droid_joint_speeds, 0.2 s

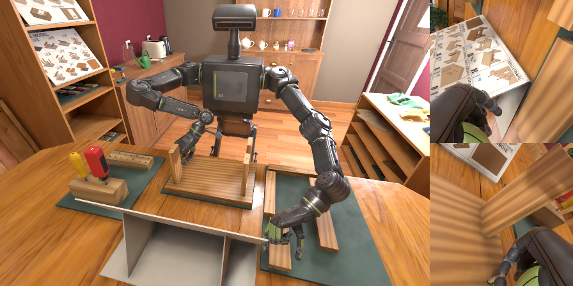R joints 91 25 -114 126 50 -107 130, 394 -141 817, 1 -20 -98, 87 -48 11, 0, tips 18 36 106, 19 53 108, 7 44 64, -10 43 58, -22 41 53. L joints 69 30 -55 38 104 -57 -114, 715 266 837, 63 1 -77, -1 100 0, 46, tips 15 -5 125, 15 -88 125, 6 -43 74, -10 -41 66, -21 -39 59. Torso joints 349. Base. Camera 1055 164 1397, -81 -20 -56, -24 97 0

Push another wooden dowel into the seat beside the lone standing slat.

[0.04, -0.05, -0.11, -0.03, 0.01, 0.08, 0.07, 1.00, 0.000, 0.000, 0.000, 0.000, 0.000, 0.000, 0.000, 0.000, 0.000, 0.000, 0.000, 0.000, 0.000, 0.000, 0.000, -0.01, -0.01, 0.00, -0.02, 0.00, 0.01, -0.02, 0.53, 0.000, 0.000, 0.000, 0.000, 0.000, 0.000, 0.000, 0.000, 0.000, 0.000, 0.000, 0.000, 0.000, 0.000, 0.000, 0.007, 0.000, 0.000, 0.00]
